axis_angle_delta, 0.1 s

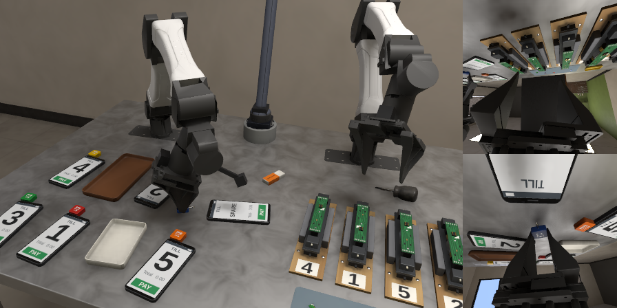R 403 -92 23, 15 -40 -90, 91 40 -2, 25. L 303 318 113, 65 -20 -73, 46 87 17, 75. Camera 1019 185 549, -83 -22 -51, -26 97 0

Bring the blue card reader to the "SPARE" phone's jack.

right position: 0.1 0.1 -0.9; rotation: 0.15 -0.93 0.34 0.8; gripper: 2.3
left position: 0.0 0.0 0.0
